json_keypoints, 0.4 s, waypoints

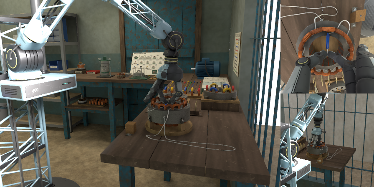R 740 216 129, -7 0 -100, -100 4 7, 0, tips 0 -12 175, 30 103 173, 0 10 177, -30 101 174. Base. Camera 1075 -780 406, -42 88 -22, 90 43 -3
{"arm": {"points": [747.6, 215.7, 248.8, 749.8, 215.2, 128.4, 729.8, 216.1, 129.7], "thumb": [0.0, -12.3, 175.3], "index": [30.3, 103.0, 173.4], "middle": [0.0, 9.7, 177.3], "ring": [-30.3, 100.8, 174.0]}, "base": [0.0, 0.0, 0.000]}

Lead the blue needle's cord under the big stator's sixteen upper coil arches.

{"arm": {"points": [748.8, 201.1, 249.0, 750.6, 204.0, 128.6, 730.6, 205.1, 130.1], "thumb": [0.0, -6.6, 172.2], "index": [30.3, 108.1, 169.9], "middle": [0.0, -0.9, 172.6], "ring": [-30.3, 99.5, 174.7]}, "base": [0.1, 0.0, -0.001]}
